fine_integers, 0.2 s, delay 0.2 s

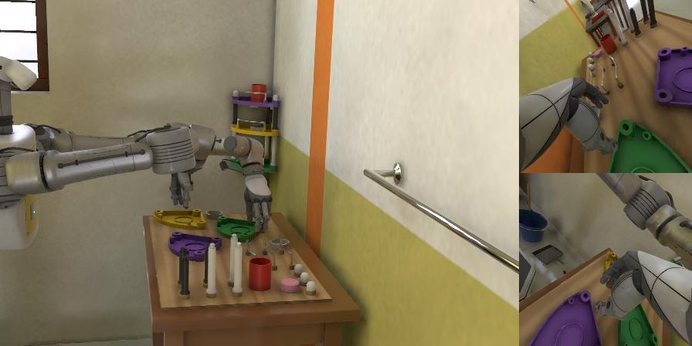R 535 156 136, 1 -2 -100, -29 96 -2, 36, tips 14 25 134, 25 77 135, 7 76 135, -11 44 71. L 755 125 71, -1 5 -100, -21 98 5, 75, tips 11 -6 134, 26 -97 135, 7 -97 135, -11 -43 71. Base. Camera 364 -1765 663, 20 95 -22, 98 -20 3
53545,15648,13560,-4629,30986,-375,3574,1434,2462,13371,2537,7663,13526,715,7649,13465,-1101,4357,7093,75530,12538,7057,3390,-31162,-782,7482,1124,-560,13367,2580,-9662,13512,662,-9662,13520,-1073,-4344,7102,0,0,0

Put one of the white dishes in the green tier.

59035,8511,21051,-1323,31409,1097,3543,1467,2466,13375,2585,7723,13525,717,7654,13461,-1099,4357,7102,82510,7699,7270,8058,-30393,-5,7533,1127,-593,13365,2578,-9645,13512,657,-9607,13523,-1120,-4324,7042,-1,3,1
